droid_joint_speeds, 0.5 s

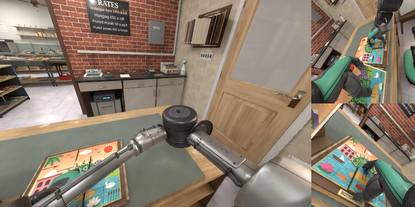R joints 93 0 -98 110 46 -100 108, 364 135 51, 5 -3 -100, 100 1 5, 80, tips 15 0 124, 24 95 125, 6 95 125, -10 42 57, -22 42 52. L joints 104 114 -86 127 117 -70 -39, 333 367 160, 0 0 -100, -65 76 0, 66, tips 15 -7 124, 23 -87 125, 6 -87 125, -10 -40 66, -21 -39 59. Torso joints 238. Base. Camera 147 -34 468, 82 -34 -47, -36 -93 5

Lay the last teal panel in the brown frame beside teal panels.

[-0.02, 0.00, -0.03, -0.02, -0.03, 0.02, 0.01, 0.33, 0.000, 0.000, 0.000, 0.000, 0.000, 0.000, 0.000, 0.000, 0.000, 0.000, 0.000, 0.000, 0.000, 0.000, 0.000, 0.00, 0.00, 0.00, 0.00, 0.00, 0.00, 0.00, 0.32, 0.000, 0.000, 0.000, 0.000, 0.000, 0.000, 0.000, 0.000, 0.000, 0.000, 0.000, 0.000, 0.000, 0.000, 0.000, 0.000, 0.000, 0.000, 0.000]
